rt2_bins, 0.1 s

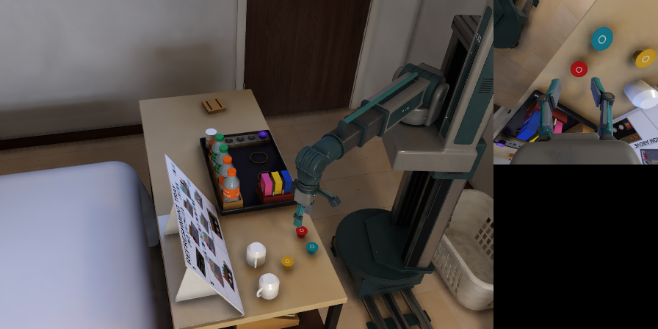R 484 455 81, 0 -1 -100, 52 86 -1, 54. Base. Camera 704 1532 1225, -3 -75 -66, -100 0 4

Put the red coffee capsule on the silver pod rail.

0 128 128 125 128 128 128 113 128 128 128
